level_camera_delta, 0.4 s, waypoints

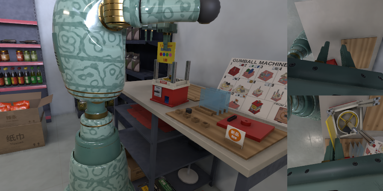R 120 9 912, 0 100 0, 73 0 68, 2. L 37 -44 1394, 0 100 0, 98 0 18, 30. Base. Camera 1143, 1 29 96, 100 -3 0

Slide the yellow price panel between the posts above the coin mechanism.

R500537500500501500498 L500500500500500500500 B500500500
